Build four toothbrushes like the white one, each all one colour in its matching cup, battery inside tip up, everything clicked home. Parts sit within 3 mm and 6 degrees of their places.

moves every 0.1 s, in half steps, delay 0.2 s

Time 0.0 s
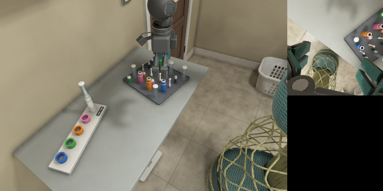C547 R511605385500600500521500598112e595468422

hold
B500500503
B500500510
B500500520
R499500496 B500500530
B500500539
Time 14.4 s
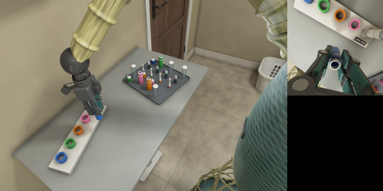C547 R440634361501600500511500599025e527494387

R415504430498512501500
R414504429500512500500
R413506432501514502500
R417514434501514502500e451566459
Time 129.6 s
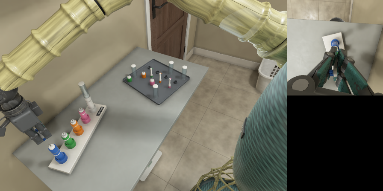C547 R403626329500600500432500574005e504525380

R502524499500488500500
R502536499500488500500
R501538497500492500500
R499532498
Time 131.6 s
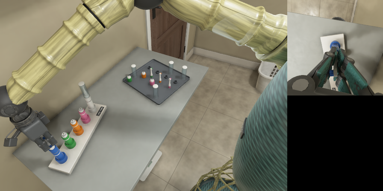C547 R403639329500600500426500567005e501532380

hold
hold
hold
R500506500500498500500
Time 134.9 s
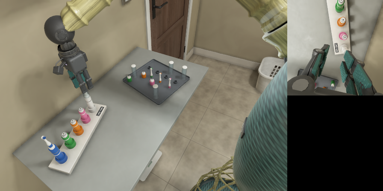C547 R432617384499600500426499568039e536509422

R553512597e560506555
R554510598e561506554
R554510598500502500500e563508553
R554510598e564510550
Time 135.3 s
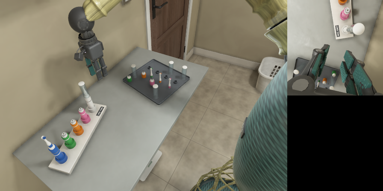C547 R444619405500600500427500569039e550510436

R554512598e562514547
R553518597502502499500e558518544
R551530593e554522542
R546548587e542530538
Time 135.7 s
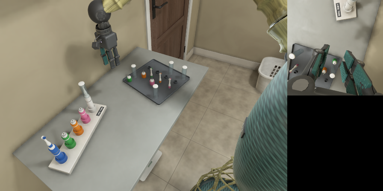C547 R456621427499600499428500569039e564512447

R539564575e528536534
R527580556500502500500e510540527
R519586535e494540520
R509570515e487530510
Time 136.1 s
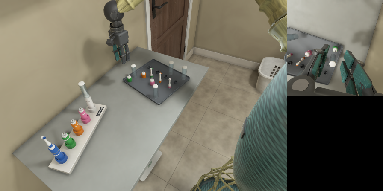C547 R466631446500600500428500570039e573519455

R503544505e489520505
R502520499e491510501
R501506497e497502499
hold
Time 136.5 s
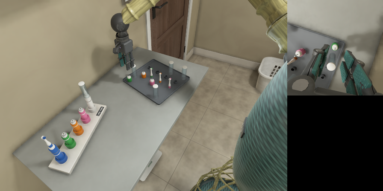C547 R468647451500600500429500570039e572526458

hold
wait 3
R500498496
hold
hold
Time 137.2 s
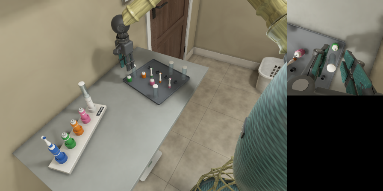C547 R468647451500600500429500571039e572526458

hold
R499516498
R498534497
R498560497e477530505
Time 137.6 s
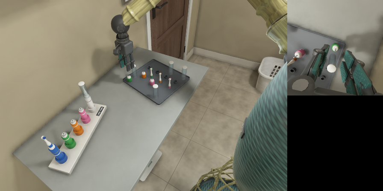C547 R468647451500600500429500570039e571526458

R499578498e471540506
R500578500e472538503
R500560500e478530502
R502534499e487520501
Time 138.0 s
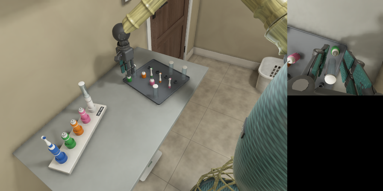C547 R468661450500600500429500570039e565533459

R502514499e496508500
Re498504501
hold
R500500500
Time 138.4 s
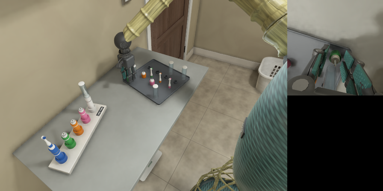C547 R468668450500600500429500570039e564536459

R499500498502500499461
hold
R499500498500500500500
hold
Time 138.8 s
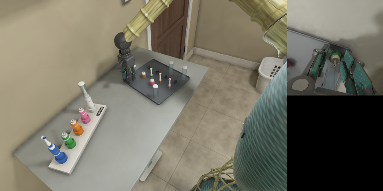C547 R468668450500600500429500570034e563536459

hold
hold
R502484499
R502466499
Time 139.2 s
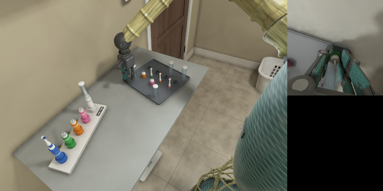C547 R468668450500600500429500570025e563536459

R500436500e523472500
R499412498e532462499
R501396497e537454496
R500392496e534452491
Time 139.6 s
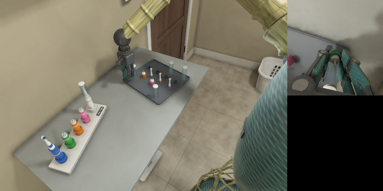C547 R468661450500600500429500571025e566532459

R495396491499502498500e528454488
R488406481499506498500e513456483
R474422455500514500500e489456471
R459438429502520499500e466458460
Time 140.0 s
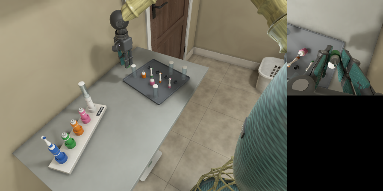C547 R467636449500600500430500571025e574520456

R449456414502524499500e447464453
R446468409500528500500e442468449
R447480406500528500500e439472446
R446484404498528501500
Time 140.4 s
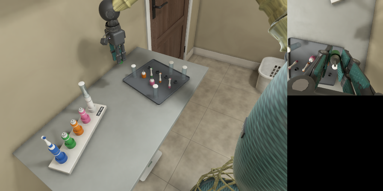C547 R460625436500600501440500580025e568513449

R445488403498528501500
R444488403500528500500e437482436
R444486403500528500500e437486436
R446486404500528500500e440486434
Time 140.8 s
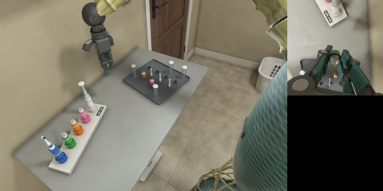C547 R448621416500600500458500591024e554507437

R446486404498530501500e441488431
R446488404498530501500e444490429
R444488405501528502500e445492426
R444486405501528502500e445496423
